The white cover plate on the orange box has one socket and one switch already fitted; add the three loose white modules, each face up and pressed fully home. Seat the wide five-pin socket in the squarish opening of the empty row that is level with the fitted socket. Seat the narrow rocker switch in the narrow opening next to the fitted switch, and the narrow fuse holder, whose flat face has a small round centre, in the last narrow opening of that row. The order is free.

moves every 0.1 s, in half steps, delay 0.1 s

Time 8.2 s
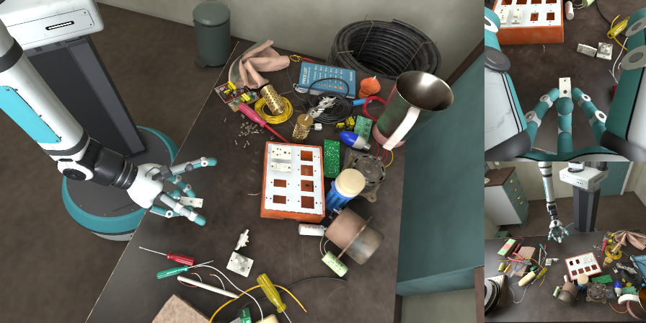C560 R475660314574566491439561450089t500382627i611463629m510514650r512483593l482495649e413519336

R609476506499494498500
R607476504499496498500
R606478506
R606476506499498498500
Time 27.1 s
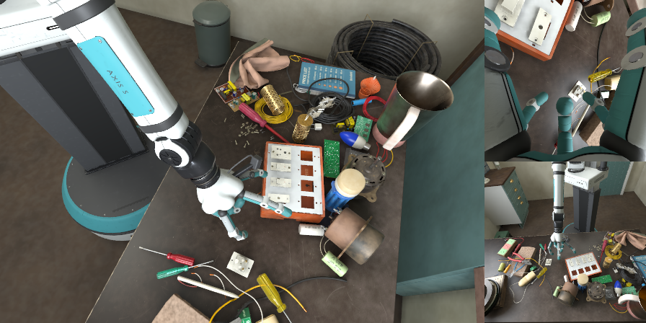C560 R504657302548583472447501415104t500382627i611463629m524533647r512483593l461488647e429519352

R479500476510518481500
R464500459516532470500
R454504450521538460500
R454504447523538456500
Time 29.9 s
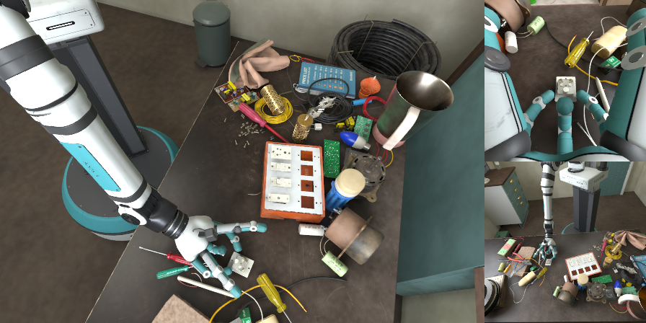C560 R500672281577554465436568465096t500382627i611463629m517523647r512483593l473491647e424545333

hold
R498496501
hold
Rm498498501l503501501
hold
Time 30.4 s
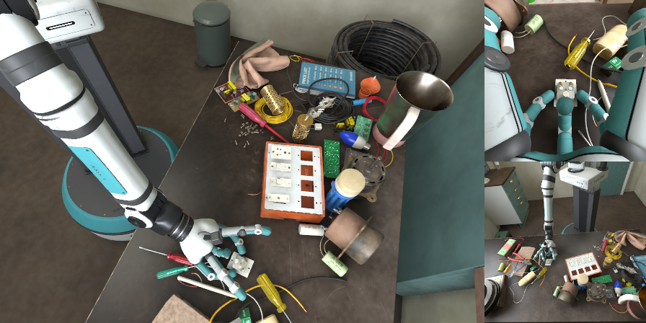C560 R502674280576554465436568465096t500382627i611463629m517523647r512483593l473491647e425547334

hold
Rm499497501l503501501
Rm499497500l503501500
Rm499497500l503501500
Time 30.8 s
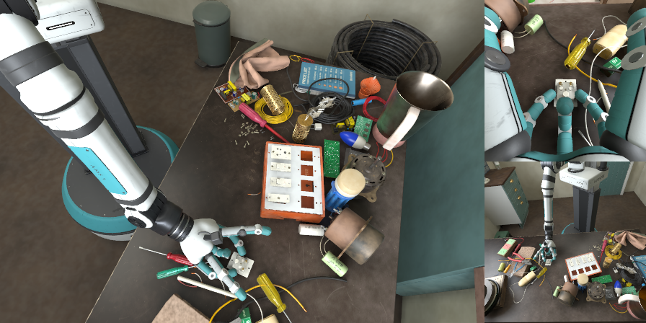C560 R502674280576554465436568465094t500382627i611463629m515521648r512483593l476492648e425547334

Rm498498500l503501500
Rm498498500l503501500
hold
Rm497498500l503501500
Rl503501500
hold
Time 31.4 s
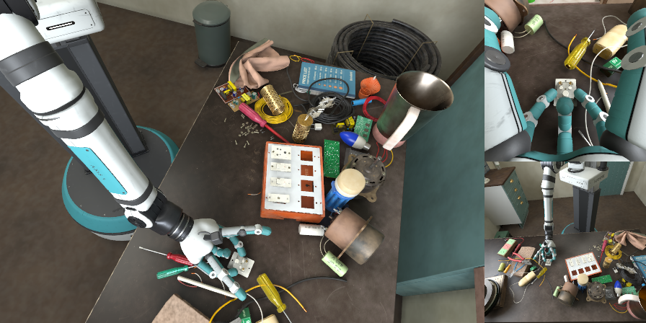C560 R502674280576554465436568465093t500382627i611463629m514519649r512483593l478493649e425547334

Rl504502499
R498494501500500503500
R500474500502504514500
R498452504505508530500
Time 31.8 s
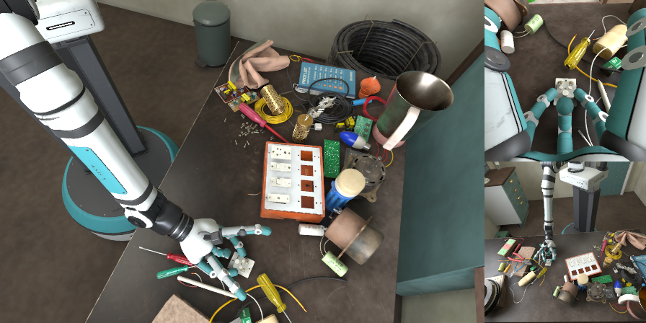C560 R502673280575556465434567465093t500382627i611463629m514519650r512483593l479493650e425544335

R488450516510512545500
R474466525515514553500
R468480530518512551500
R468488528517512544500
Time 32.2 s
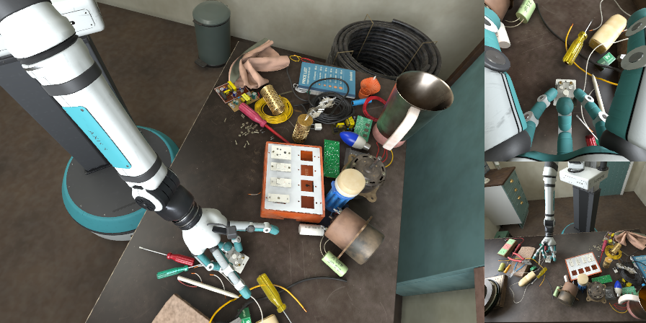C560 R499666283554576464416548474093t500382627i611463629m514519650r512483593l479493650e427531341

R469494525517512538500
R467496532523514541500
R460494540529514549500
R455492542535516552500
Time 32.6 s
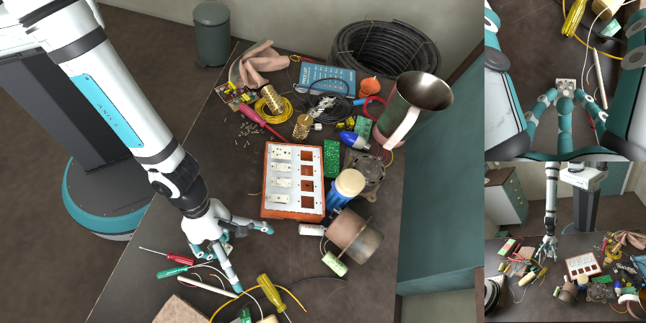C560 R492665289526593473403523487093t500382627i611463629m514519650r512483593l479493650e428526346

R452492542539518551500
R454496538544518547500
R458502534545518543500
R472516522543516534500
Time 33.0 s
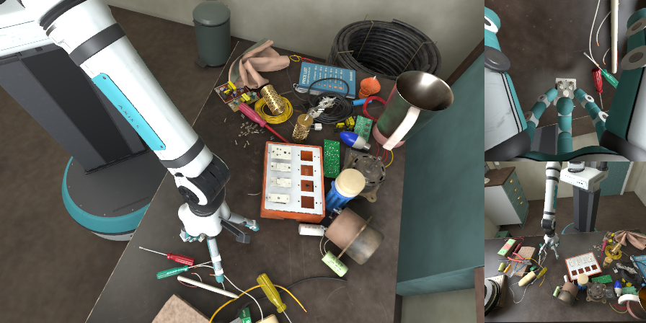C560 R480665299485599503401485502093t500382627i611463629m514519650r512483593l479493650e431536344

R490534506534514524500
R500534494519508510500
R506518492
R508504491496500495500
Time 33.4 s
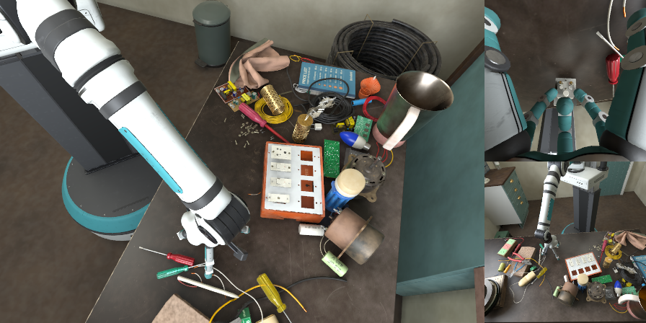C560 R478670301472593524405470505093t500382627i611463629m514519650r512483593l479493650e432552341

R509504492492500491500
R508504491489500488500
R508506491488500486500
R505506493484500482500
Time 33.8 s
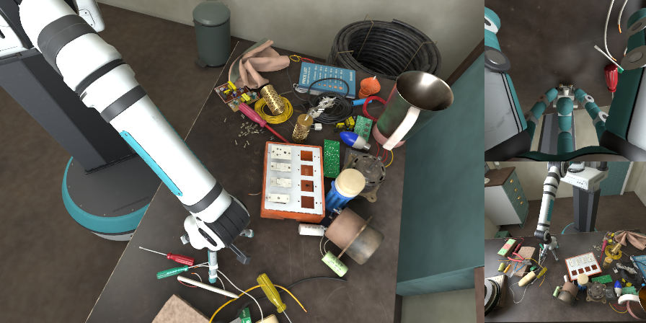C560 R481671299477595520403476506093t500382627i611463629m514519650r512483593l479493650e432551341

R503506497480500477500
R500500500484500482500
hold
hold
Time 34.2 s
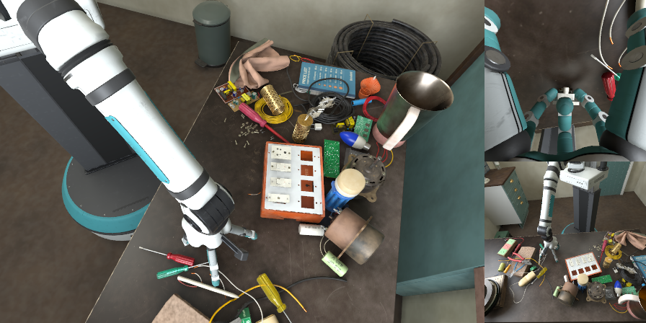C560 R482673297490599508401490508093t500382627i611463629m514519650r512483593l479493650e431542342

hold
Rm502502500l497499500
Rt500508507i494502505
Rm502502500
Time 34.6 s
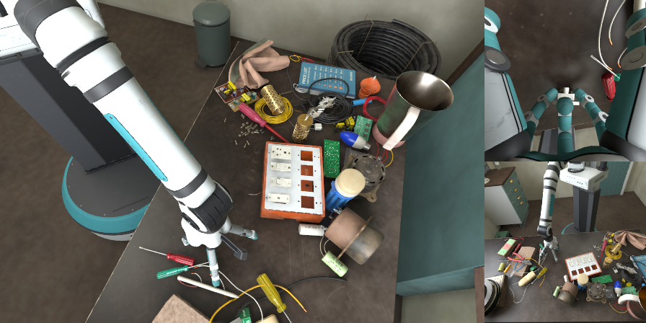C560 R482673297491599508401490508093t500382627i611463629m514520650r512483593l479493649e431541342

Rt500509507i494502505m502503500l497499500
Rt500512508i494502505l497499500
Rt500513508i494502505m502503500
Rt500513507i494502504l497499500
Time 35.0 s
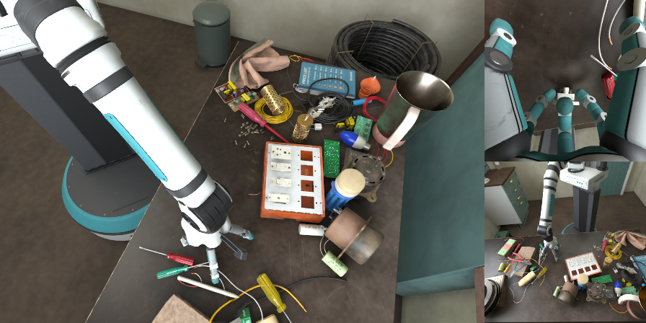C560 R482673297491599508401490508088t500392636i605466635m517523650r512483593l475491649e431541342

Rt500513506i494502504m502502500l497500500
Rt500511504i494502504m502502500l497500500
Rt500509503i494503504m502502500l497499500
Rt500507502i494503504m501503500l497499500
